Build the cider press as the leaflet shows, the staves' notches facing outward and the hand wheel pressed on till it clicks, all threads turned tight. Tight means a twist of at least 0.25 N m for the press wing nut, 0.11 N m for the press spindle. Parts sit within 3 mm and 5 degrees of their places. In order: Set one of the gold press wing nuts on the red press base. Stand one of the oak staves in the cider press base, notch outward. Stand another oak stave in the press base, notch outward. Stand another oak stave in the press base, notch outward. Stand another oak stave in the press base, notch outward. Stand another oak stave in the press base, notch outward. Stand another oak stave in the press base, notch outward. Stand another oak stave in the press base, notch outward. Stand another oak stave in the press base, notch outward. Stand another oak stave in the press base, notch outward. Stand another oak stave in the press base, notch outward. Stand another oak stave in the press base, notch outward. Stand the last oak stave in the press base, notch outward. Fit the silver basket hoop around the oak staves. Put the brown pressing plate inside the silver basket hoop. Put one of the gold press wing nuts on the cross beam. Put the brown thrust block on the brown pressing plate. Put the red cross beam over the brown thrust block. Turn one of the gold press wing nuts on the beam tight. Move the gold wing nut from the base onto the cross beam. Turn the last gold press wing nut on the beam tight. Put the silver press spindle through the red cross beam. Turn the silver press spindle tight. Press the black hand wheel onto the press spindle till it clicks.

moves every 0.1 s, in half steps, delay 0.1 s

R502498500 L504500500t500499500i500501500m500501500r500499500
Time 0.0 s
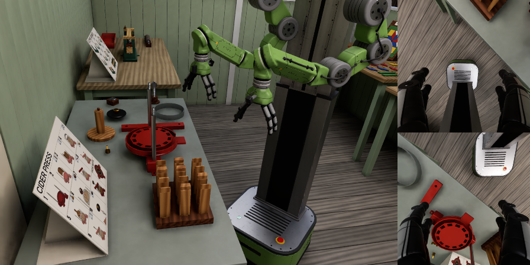C529 R506629580500600500579500439126t518426647i518574647m482574647r482426647e576594599 L559629507500600500421500561126t518574647i518426647m482426647r482574647e631582531

R486504494t500506500i500494500m500494500r500506500 L514500488500492500500t500494500i500506500m500506500r500494500
R458514487t500512500i500489500m500489500r500511500e454504487 L531500465500478500500t500488500i500512500m500512500r500488500
R431520480500498500500t500511500i500489500m500489500r500511500e429502482 L554502438500462500500t500489500i500511500m500511500r500488500
R417522472500496502500t500509499i500489499m500489499r500510499e419496478 L576504416500448500500t500491500i500511500m500511500r500489500
R433512460500492502500t500506500i500489500m500489500r500511500e429496478 L589502401500438500500t500494500i500511500m500511500r500489500
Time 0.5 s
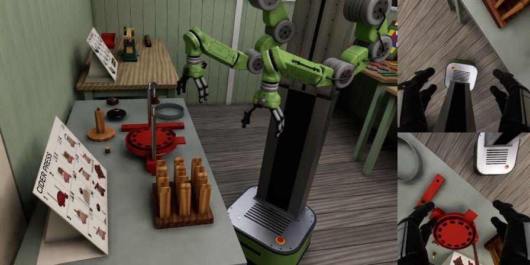C529 R495632577501600500580499439108t518438647i518562647m482562647r482438647e568594597 L566629499500600500411500545107t518562647i518438647m482438647r482561647e634583531

R462494447500486502500t500505500i500489500m500489500r500511500e451490481 L595500397500434500500t500495500i500511500m500511500r500489500
R500470426498482504500t500505500i500488500m500488500r500512500 L601498399500432498500t500495500i500511500m500511500r500489500
R527452401498478504500t500507500i500489500m500489500r500511500 L605496405498432498500t500493500i500511500m500511500r500489500
R540440383498476502500t500508500i500489500m500489500r500511500 L611496411498432498500t500492500i500511500m500511500r500489500
R544436375500476500500t500509500i500488500m500488500r500512500 L613492415498432498500t500491500i500511500m500511500r500488500
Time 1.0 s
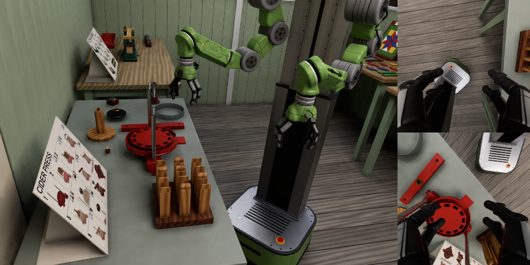C529 R491627559500600500587500452081t518448647i518545647m482545647r482455647e557591592 L590629473499600501401499488081t518552647i518455647m482455647r482545647e641584530

R544436371500476500500t500509500i500488500m500488500r500512500 L618488420500430498500t500491500i500510500m500510500r500490500
R542436371498476500500t500509500i500488500m500488500r500512500 L622486428500430498500t500491500i500505500m500505500r500495500
R542436371498478498500t500508500i500488500m500488500r500512500 L626482440500430498500t500492500i500504500m500504500r500497500
R542436371498478498500t500511500i500488500m500488500r500512500 L630478448498430496500t500499500
R542438377498478500500t500512500i500494500m500494500r500507500 L633474458498430496500t500491498i500517496m500517496r500483496
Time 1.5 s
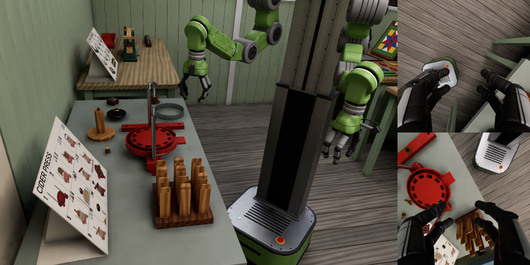C529 R501612526500600501596500470049t518462647i518527647m482527647r482472647e552578580 L620625455499600501426500433057t518538647i518466647m482466647r482534647e644583526

R539442387498478500500t500512500i500494500m500494500r500506500 L637470466500430498500t500497500i500501500m500501500r500499500
R531452409498484500500t500512500r500504500 L637468476500430498500t500498500i500499500m500499500r500501500
R522464437496488500500t500505499i500491498m500491498r500509498 L638464486500430498500t500499500i500493501m500493501r500507501
R515480466t500515494i500475490m500475490r500525490 L638462494500428498500t500498500
R508492488t500502500i500498500m500498500r500501500 L638458500500428498500
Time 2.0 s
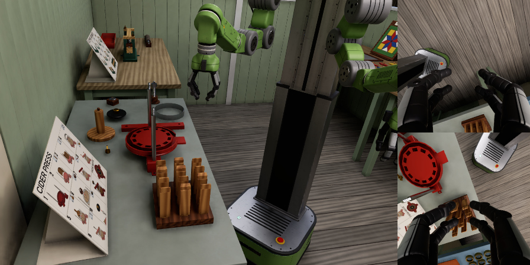C529 R509600501500600500599500485015t518481645i518512644m482512644r482488644e548565563 L658617448499600500485500401049t518534646i518468646m482468646r482532646e649578521

Rt500510497i500491496m500491496r500509496 L628458506500434498500
Rt500496503i500513505m500512504r500488504 L616462511502440498500
R502498502500500500500i500510503 L592470509502452498500
L566478508502466498500
L538488505500482498500
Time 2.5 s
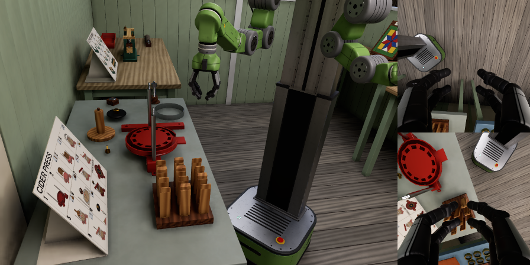C529 R509600501500600500599500485018t518482646i518516646m482516646r482484646e547565562 L682608450499600500529500404049t518533647i518468646m482468646r482532646e655573517

hold
hold
hold
hold
L504500500
R506498500
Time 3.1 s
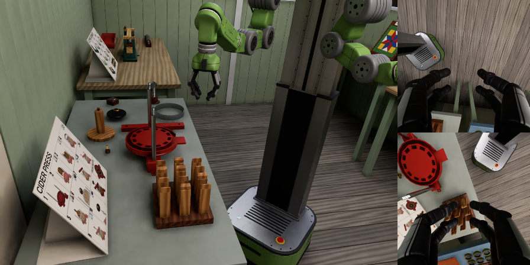C529 R509600501500600500599500485021t518481647i518519647m482519646r482481646e547565562 L685607450500600500534500406049t518533647i518468646m482468646r482532646e656572516

R508496500
hold
hold
hold
hold
B504501496
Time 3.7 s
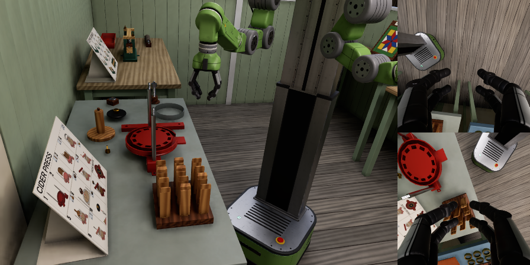C529 R509599501500600500599500485021t518481647i518519647m482519646r482481646e548565563 L685607450500600500534500406049t518533647i518468646m482468646r482532646e656572516

B510501490
B518502482
B525503476
B531505469
B537505464
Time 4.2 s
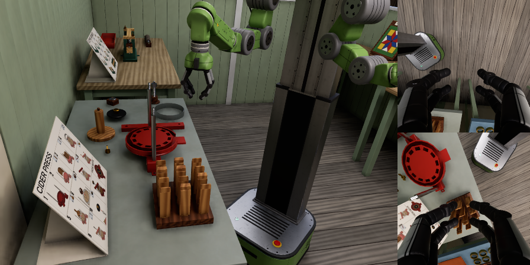C529 R501599501500600500598500480022t518481647i518519647m482519646r482481646e543565560 L674607440500600500529500404049t518533647i518468646m482468646r482532646e650572509

B543505458
B548505453
R494502504 B552505448
B555505445
B558506443
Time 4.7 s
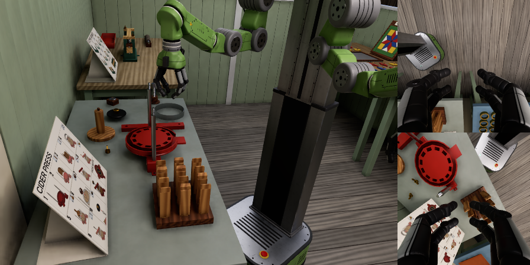C529 R476599501500600500593500464022t518481647i518519647m482519646r482481646e528565553 L637608413500600500513500401049t518533647i518468646m482468646r482532646e626572486

B560506441
B561506441
B561506440
B559506442
B558506443
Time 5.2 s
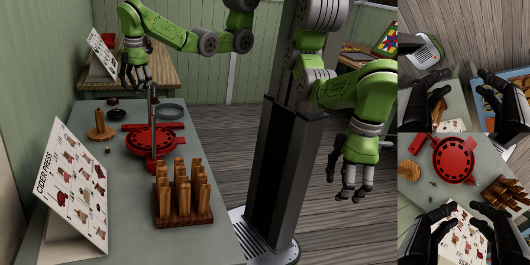C529 R444600507500600500584500445022t518481647i518519647m482519646r482481646e506565548 L583608388500600500492500400049t518533647i518468646m482468646r482532646e588572462

B555506446
B552505449
B546505454
B541505459
B536504464
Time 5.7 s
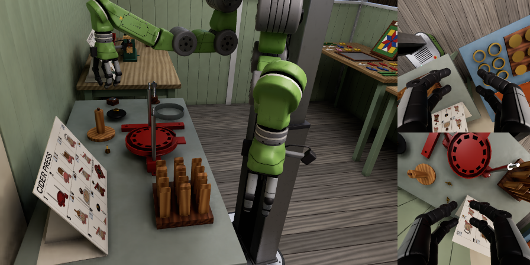C529 R418600519500600500573500431022t518481647i518519647m482519646r482481646e487565547 L533608376500600500474500403049t518533647i518468646m482468646r482532646e551572448

B530503471
B523503477
B516503484
B509501491
hold
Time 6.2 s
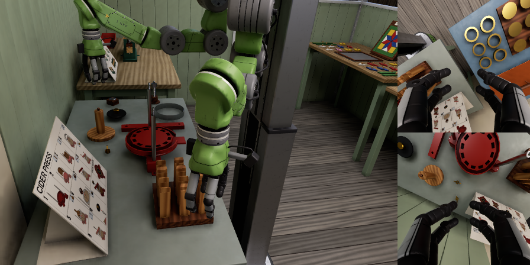C529 R407600526500600500566500425022t518481647i518519647m482519646r482481646e476565548 L509608374500600500466500406049t518533647i518468646m482468646r482532646e530572443

hold
hold
hold
hold
hold
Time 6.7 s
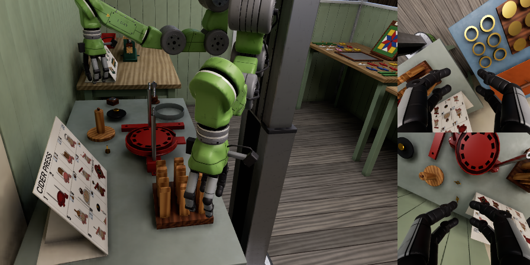C529 R408599526500600500566500425022t518481647i518519647m482519646r482481646e476565549 L509608374500600500466500406049t518533647i518468646m482468646r482532646e529572443

hold
hold
hold
hold
R502506502e498508500 L502506502e500508498
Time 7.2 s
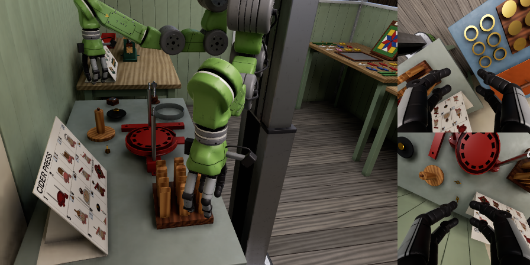C529 R407599526500600500566500425022t518481647i518519647m482519646r482481646e475565549 L509608374500600500466500406049t518533647i518468646m482468646r482532646e529572443

R500520502e498520500 L500520502e500520498
R500536502e498536500 L500534502e500536500
R500546502e498548500 L500546502e500548500
R502556502e500558500 L502556502e500556500
R502554502e500554500 L502554502e500554500
